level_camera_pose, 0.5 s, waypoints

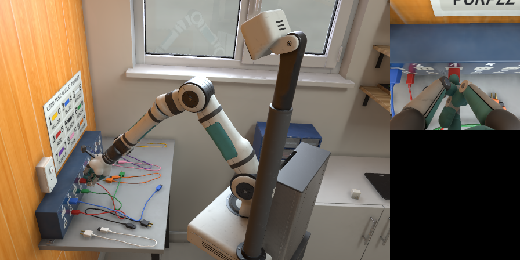R -423 843 1063, -70 72 0, 58 56 59, 18, tips 0 24 108, -23 9 81, -6 16 135, 4 -8 128, -16 11 136. Base. Camera 944, 3 48 88, 100 -5 0
R394711516430572500558556559018t500500500i500500500m500500500r500500500l500500500 B500500500

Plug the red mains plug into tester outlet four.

R398712516429571500557557559015t500504492i503498512m502484496r505497494l515494495 B501501501
